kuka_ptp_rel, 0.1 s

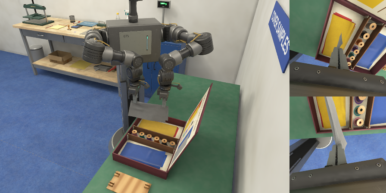R joints 99 6 -109 120 -69 -1 139, 392 -60 1005, -1 0 -100, 89 -46 0, 2. L joints 99 14 -110 106 -71 3 63, 479 105 1007, 0 0 -100, 89 -46 0, 2. Torso joints 838. Base. Camera 1445 -241 1752, -81 19 -56, 22 97 0

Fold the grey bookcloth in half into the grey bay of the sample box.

R: PTP_REL {A1 0.01, A2 -0.07, A3 0.01, A4 -0.02, A5 -0.02, A6 0.02, A7 0.05}
R: GRIP(4.5)
L: PTP_REL {A1 0.00, A2 0.10, A3 -0.02, A4 0.03, A5 0.02, A6 -0.02, A7 -0.07}
L: GRIP(2.5)
SET_base({forward -1.2, left 0.0, turn_left -2.24})
